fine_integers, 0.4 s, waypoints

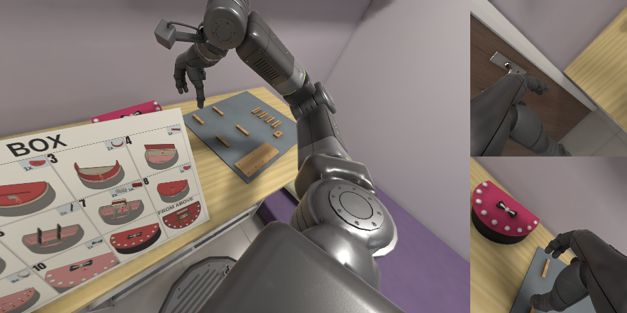R 489 -299 207, 1 0 -100, 100 -7 1, 70, tips 15 4 125, 24 89 126, 6 89 126, -10 40 66, -21 39 60. L 658 377 281, -1 0 -100, -89 45 1, 96, tips 15 13 123, 23 -104 125, 6 -106 126, -10 -40 66, -21 -39 59. Base. Head -47 43. Camera 145 -61 456, 35 -54 -77, -72 -68 14
48915,-29859,20741,22984,21340,88,6972,1498,426,12474,2355,8883,12570,588,8914,12570,-993,3974,6611,-2112,3870,5975,65753,37669,28089,16361,-26715,-137,9600,1469,1264,12277,2334,-10386,12494,618,-10625,12559,-984,-3989,6570,-2135,-3925,5948,0,0,0,-8257,7550

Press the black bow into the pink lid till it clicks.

46941,-31262,20925,23007,21384,-3,6982,1505,432,12475,2352,8902,12569,583,8933,12572,-997,3999,6548,-2086,3861,5977,65779,37694,28080,16361,-26711,-131,9600,1475,1263,12275,2333,-10536,12497,613,-10642,12556,-987,-3993,6568,-2113,-3925,5939,4,2,3,-8253,7551
